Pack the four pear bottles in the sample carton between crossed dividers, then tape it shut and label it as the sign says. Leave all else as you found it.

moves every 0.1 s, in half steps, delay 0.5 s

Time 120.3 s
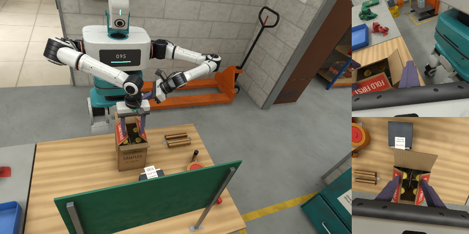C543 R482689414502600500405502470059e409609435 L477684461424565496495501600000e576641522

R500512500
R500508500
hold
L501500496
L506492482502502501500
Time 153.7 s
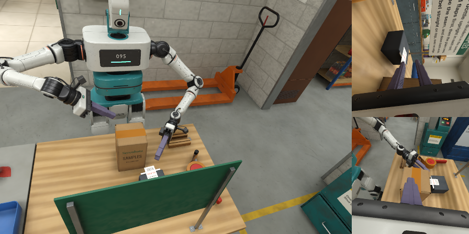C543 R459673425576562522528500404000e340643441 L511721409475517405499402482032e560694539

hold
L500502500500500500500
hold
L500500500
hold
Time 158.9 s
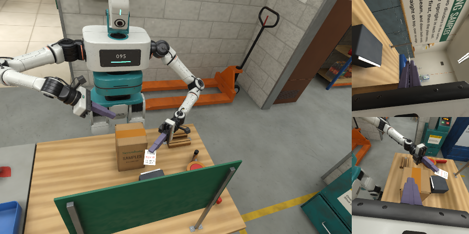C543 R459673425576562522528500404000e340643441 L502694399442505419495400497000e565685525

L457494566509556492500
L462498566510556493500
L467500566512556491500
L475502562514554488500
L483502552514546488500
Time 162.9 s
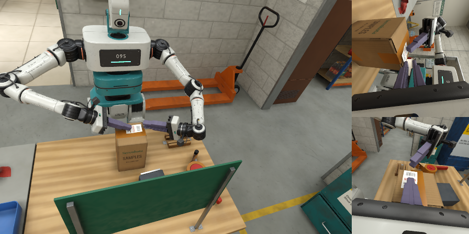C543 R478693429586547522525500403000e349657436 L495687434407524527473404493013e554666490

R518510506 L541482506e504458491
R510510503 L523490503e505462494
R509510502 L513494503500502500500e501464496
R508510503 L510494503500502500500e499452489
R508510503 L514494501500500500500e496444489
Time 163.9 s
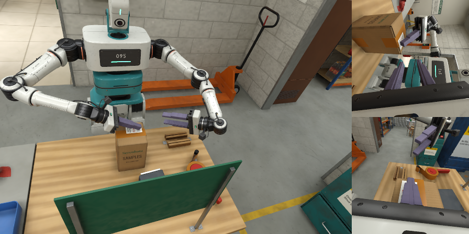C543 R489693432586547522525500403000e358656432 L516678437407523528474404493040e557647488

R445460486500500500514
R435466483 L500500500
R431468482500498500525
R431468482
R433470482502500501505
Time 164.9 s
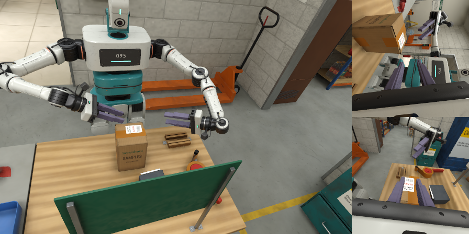C543 R465674426585548522525500403040e339648442 L517677437407523528474404493040e557645488

hold
hold
hold
hold
hold
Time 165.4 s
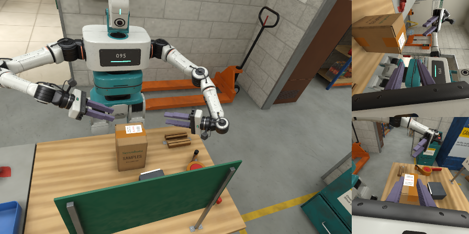C543 R458670424585548522525500403040e336647445 L517677437407523528474404493040e557645488

hold
hold
hold
hold
hold
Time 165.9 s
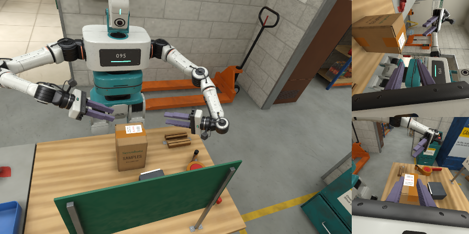C543 R458671424585548522525501403040e336647445 L517677437407523528474404493040e557645488

hold
hold
hold
hold
hold
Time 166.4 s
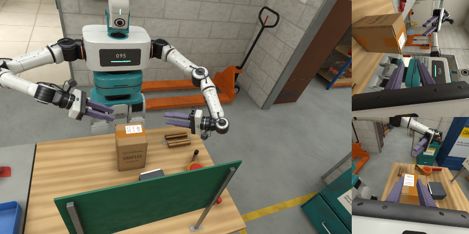C543 R458671424585548522525501403040e336647445 L517677437407523528474404493040e557645488

done
